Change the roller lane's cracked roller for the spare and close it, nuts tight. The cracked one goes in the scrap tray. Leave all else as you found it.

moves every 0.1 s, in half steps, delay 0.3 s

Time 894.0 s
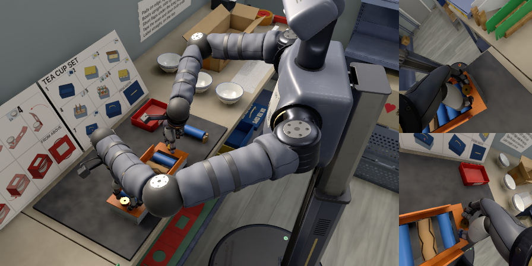C542 R484742500504598480482521596032t515524624i523570625m506571625r490540566l479539559e508678560 L452742440483598512419479555032t515477624i524430625m506430625r490460566l479461560e486671391

hold
R500500500 L500500500
Rt500504501i500496501m500495500 Lt500495500i500504500m500504500
R502500501500498500500 L502498501500498500500
Rt500504500i500495500m500495500 L500500500500496500500t500495500i500504500m500504500
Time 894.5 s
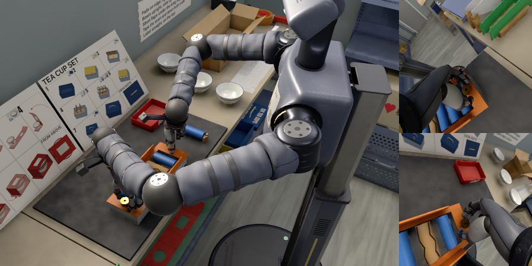C542 R484742499503598480487521597032t515524624i523570625m506571625r490540566l479539559e508678560 L452742440484598512422480559032t515477624i524430625m506430625r490460566l479461560e486671391

R500500500500498500500t500506500i500493500m500495500 L500500500t500499500i500504500m500504500
R500500500500496500500t500501500i500493500m500499500 L500500500500498500500t500501500i500504500m500504500
Rt500504499i500498499m500498499 L500500500500498500500t500497499i500501500m500501500
R498500499500488500500t501511497i499496498m500495498r500501498l500500499 L499500502500486500500t501489498i499503499m500503499r500500498l500500498
R498500499500470500500t501514496i499494497m500494497r500500497l500500497 L499500502500470500500t502483495i499506498m500505497r500500497l501500497
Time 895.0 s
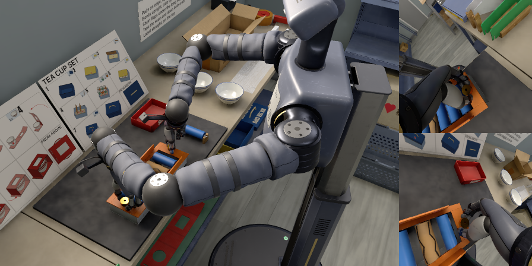C542 R484742500503598480485521597023t515527625i524565626m506565626r490540566l479539559e508678560 L452742440484598512420480557024t515473625i524434625m506435625r490460566l479461560e486671391

R498500499500442500500r500500497l501500497 L501500503500444500500t502482495i499507498m500507497r500500497
R496498499500412500500t501513496i499493498m500493497r500500497e507464532 L503500503499412502500t501489497i499505498m500505498r500500497l501499497e508508482
R496498499500392500500m500493498r500500497l501501498 L503498505499392502500r500500497
R497498497499386502500t501514496r500500497l500500498e517460545 L501498504500386500500t501489497m500506498r500500497l500500498
R497498497499386502500t501516496m500493498r500500497l500500498 L501500504502386501500t501487497i499506499r500500497l500500498
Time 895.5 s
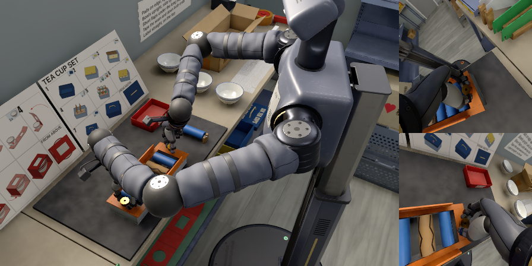C542 R484742499509598481461521590021t515529624i524564625m506565625r490540564l479539557e508676562 L452742440481598507409480535021t515471624i524435625m506435625r490460563l479461557e487673390

R499498497500386500500t501518495i499493498m500492497r500500497l500500498 L498498506502386501500t501489497i499504499m500505498l500500498e527502448
R499498496500388500500t501519494l500501498 L498498506500388500500t501488497i499504499r500499497l500499498
R499498496498390499500i499492498r499501498l500501498e522464536 L496500505500390500500t501489497l500499498
R501498498498396499500i499493498 L497498503500396500500t501488497
R501498498498406499500e506458508 L497498503500406500500t501486496i499505499m500505498r499499499l500499499e528488458
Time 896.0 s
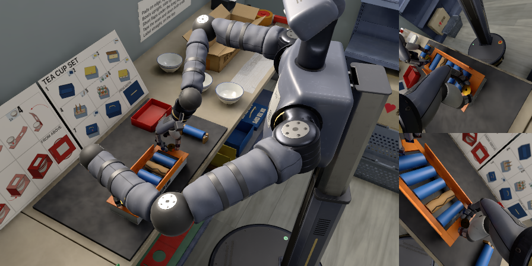C542 R484742499521598501402521499020t515528624i523563625m506564625r491540559l479540553e515665576 L452742440486598485433479429022t515472624i524435625m506435625r490460559l479460553e494675377

R499498497498414499500r500501499l500501499 L497500503499414502500t502483495i499506498m499506498
R499498497500418500500 L497498501499418502500r500498499
R501498498500422500500 L496498501500422500500
R501498498498424499500r500502499 L496500501500424500500
R499498497499420497500e498542499 L496498501499420502500
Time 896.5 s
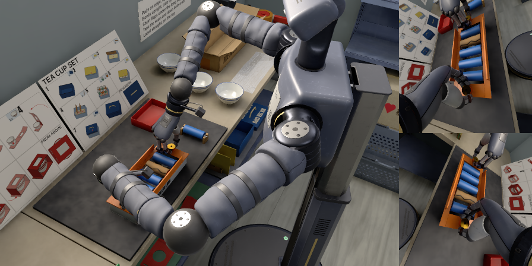C542 R485742499512598517443521421020t516528624i524563625m506564625r490541557l478541551e516655579 L452742440504598479516479404021t515472624i523436625m506436624r490458556l478459551e501673367

R501498498501414498500e501580498 L496498501499412502500
R501498498501410498500 L496500499498408499500
R502498501501404498500 L496500499498402499500
R502498501501396498500t498518494i499491497 L497498497497396501500
R502498501501390498500 L497500497497392501500
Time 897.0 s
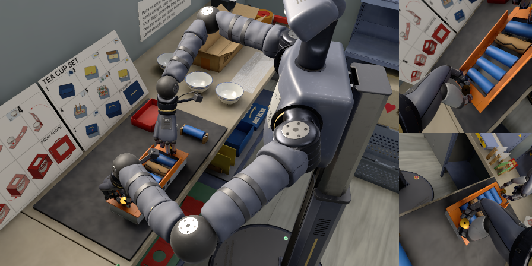C542 R485742499498598521507521403020t517528624i524563625m507564625r490543556l478542551e516664578 L452742440516598487574479436021t514472624i523436624m505435625r490457556l478458551e503672364

R502498501501388498500e471504447 L497500497498388499500
R501498503501386498500 L499498496498386499500
R499498502501386498500e473488445 L501498496496384499500t504484495m500508497e469522553
R499496502503386499500 L501498496496384499500
R499494502502386501500 L501496498496386499500e474522557
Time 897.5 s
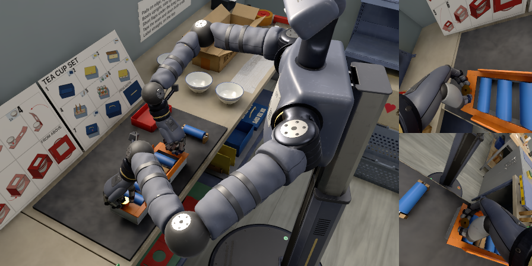C542 R485742499481598510586522453020t516529624i524564625m507564625r490543556l478542551e510670567 L451742440520598507594479528021t514471624i523436624m505435625r490457556l478458551e499677370

R499492502503386499500e485478466 L503494499498386499500e476508551
R499490502503392499500e489474474 L504492499498394499500e479494540
R500490500503434499500e494482486 L503492499499434497500e485490527
R503492499502478501500 L500492500499476497500
R503492499 L500492500498496499500
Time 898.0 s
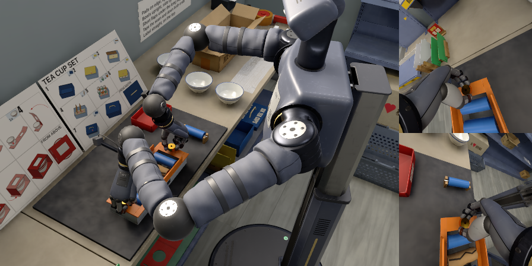C542 R484741500484598486575521563020t515529624i524564625m507565625r490543556l478542551e504665555 L451741440501598522508478597021t515471624i523435625m505435625r490457556l478458551e491682386

hold
Rt500513497i498493498m499492497 Lt502489497i500505499m500507498
R503496499497506501500t500504499i499498499m500497499 L501496498500506500500t501496499i500502500m500502499
R503500499497518501500t500499500i500501500m500501500 L501500498502518501500t500501500i500499500m500499500
R505498497497556503500t500498500i500502500m500502500 L498498499504556499500t500502500i500498500m500498500
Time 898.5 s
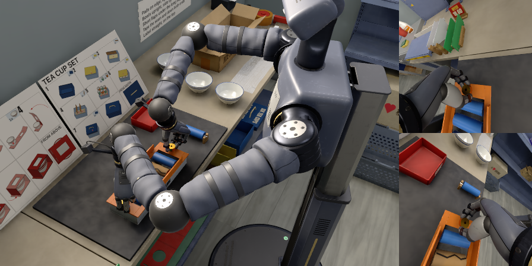C542 R484741500487598484561520576020t515530624i525564625m507566626r490543556l478542551e504664554 L451741440498598521489479597021t515470624i523435625m505434625r490457556l478458551e490682387

R506496495496594505500t500497500i500503500m500503500e511512531 L496496499507594498500t499503500i500497500m500497500
R505496497496608507500t500496500i500504500m500503500 L496494499507608498500i500497500e518472449
R504494495498610508500 L496494501508610496500i500499500m500498500
R504496495500612506500i500502500r500500501l500500501 L497494503506612495500t500502500r500501502l500501502
R501496496500612506500t500499500m500500499r500498504l500500503e519502539 L499496504504612495500t500502500i500499500m501499500r500502506l501503503e524482457
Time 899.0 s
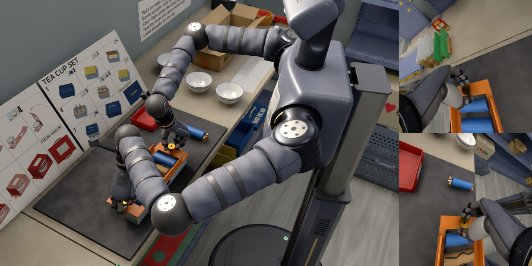C542 R485741499479597489586524544026t515527624i525567625m506569626r490543556l478542551e505666557 L451741440508597523529476593026t515473624i524432625m505432625r490457556l478458551e492679382

R499498497501612504500r500499503l500499503 L499498504501612496500t500502500r500501505l500502505
R497500497500612500500t500499500i499500500r500498506l501498505e520496538 L499500504500612500500r500501502l500501503e517482472
R497500497498610499500l500499503 L503500505500610500500r500500502l500500502
R494498498500606500500r500500504l500500503 L503498505500606500500l501500502
R496500499500604500500r500500502l500500502e516486528 L503500505502604501500
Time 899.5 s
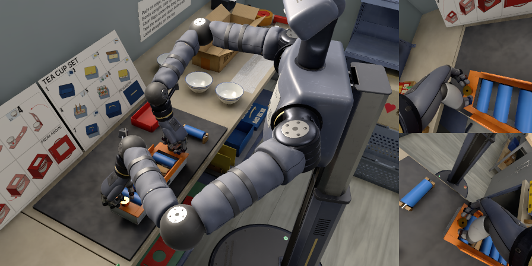C542 R485740499477595520573530438032t515524624i524570625m506571625r490542559l478541554e511667570 L451740440530595502595470508031t515476624i524430625m506429625r490459561l478461555e498672369

R496500499500602500500r500500502 L503500503502604501500r499500502l500500502
R496498501500600500500 L504500501500600500500l500500502
R497500501500600500500r500500501l501500501 L503500503500598500500r500500502
R495500503499600502500 L506500502500600500500e486500519
R495500503499600502500l500499501e506510508 L506500500500602500500r500501501
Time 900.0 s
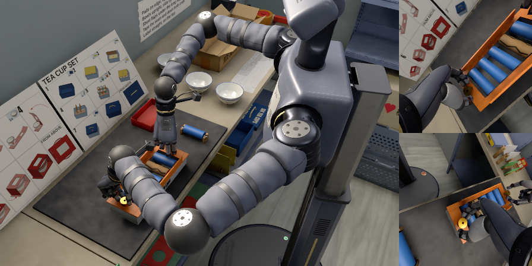C542 R484739499501595530495530405032t515524624i524570625m506571625r490540565l478540558e515664576 L451739440520596478565471430032t515476624i524430625m506429625r490459563l479461558e500671367

R496500505498602499500 L504500499500602500500r500501501
R498500506498608499500 L506500500500606500500
R499500504500612500500 L505500497500612500500
R499500504500612500500e484516472 L504500495500614500500e475498538
R503500505502612501500 L504502495501612498500
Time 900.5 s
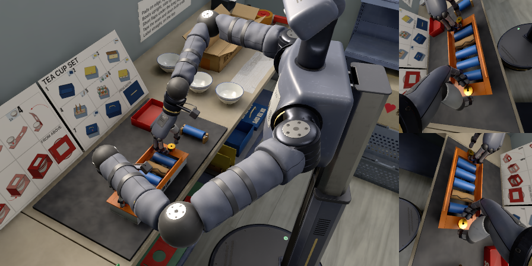C542 R484739499525596515419529449032t515524624i524570625m506571625r490540566l478539559e516666579 L452739440494596471480471407032t515476624i524430625m506429625r490460565l479461559e496672373

R503504503503612505500 L502504494502612494500
R506508502506612508500e478532451 L500508494503612490500e479500542
R506508502508612507500e476532444 L497508495500612487500e480492544
R504508501509598505500e481532448 L497506497499598489500e484492539
R504506499506556502500 L498504499499554496500
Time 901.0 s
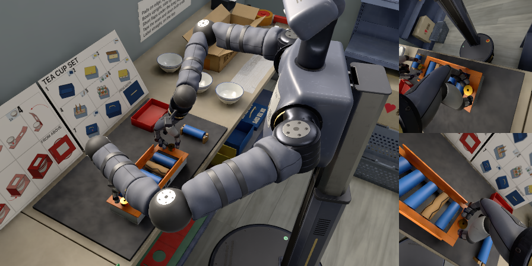C542 R484740500524596486416527547032t515524624i524570625m506571625r490540566l478539560e513672572 L452740440474596492408473474032t515476624i524430625m506429625r490460566l479461559e490673383

L500500500498516499500
R502498501500502500500
R500498500
Rt500504500i500495500m500495500 Lt500496500i500504500m500505500
R500500500500498500500 L500500500500498500500
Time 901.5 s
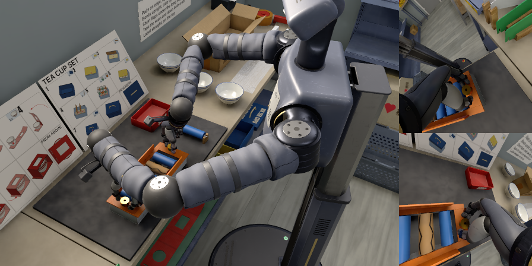C542 R484742500508598481464521591032t515523624i524570625m506571625r490540566l478539560e509679562 L452741440481598508410479538032t515476624i524430625m506429625r490460566l479461559e487672390

R500500500500496500500t500504500i500495500m500495500 L500500500500496500500i500504500m500505500
Rt500504500i500495500m500495500 Lt500497500i500504500m500505500
R500500500500498500500t501500500i500499500m500499500 L500500500500498500500t500501500i499500500m500501499
Rt501506499i500497499m500497499l501500499 L500500500500498500500t501494499i499502499m500503498r500500499
R501500498500492500500t501513496i499494498m500494497r500500497l501500497 L500500500502492501500t501488496i499506498m500505497r500500497l501500498
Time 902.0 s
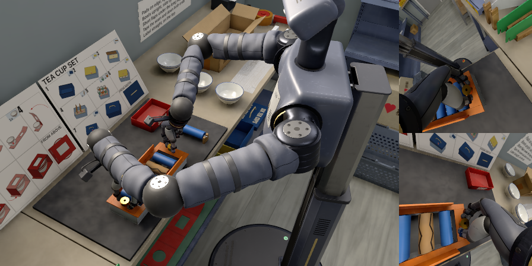C542 R484741500508598481462521590024t515527624i524566626m506566626r490540566l478539560e509678562 L452741440481598507409480536024t515473624i524433625m506434626r490460566l479461559e486672390

R501500498500474500500t501517495i499492498m499492497 L499500502502474501500t502484496i499508498m500507498
R498500499500452500500r500500497l501500497 L499500502500452500500r500500497l501500497
R496500499500424500500t501516496i499491498m500491497r500500497l501501497e509470532 L501500503500424500500i499508498m499507498r500500497
R497500497500402500500 L501500504500402500500r500500497l501500497
R497498497500392500500m500492497r500500497l500500498e521464548 L499500504500392500500t502485496r500500497e519504460
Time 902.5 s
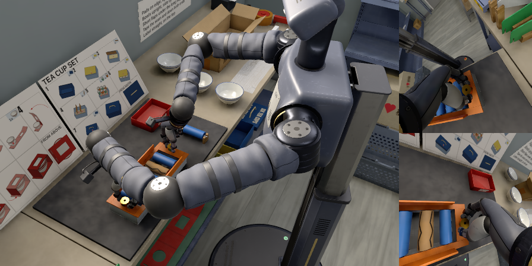C542 R484741499510598482454520586021t515529624i524564625m506565625r490540563l479539557e509678563 L452741440480598506406479527021t514471623i524434625m507436625r490460563l479461558e487673390

R499498496498390499500t500517495m500493497r500500497l500500498 L499500504500392500500r500500497l500500498
R499500496498392499500e526470546 L499500504500392500500
R501500496500392500500 L499500504500392500500r500499498l500499498
R501498496500394500500r499501498l500501499 L497500503500394500500e530492451
R501500496500398500500e510464516 L497500501500398500500
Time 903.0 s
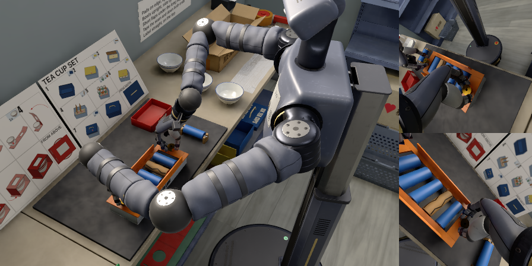C542 R484741499521598497404521517020t516528624i524563625m506564625r491540559l479539553e514669574 L452741440483598488420479443020t514471624i524435625m506437625r490460559l479461554e491675381

R501500498498408499500e499456504 L497500501499408502500t503484495r499499499l500499499
R501500498498416499500r500502499l500501499 L497500501499416502500
R501500498500418500500 L497500501500420500500
R501500498500420500500 L497500501500420500500t504484495m500505498r500498499l500499499
R500500500500420500500 L497500501500420500500
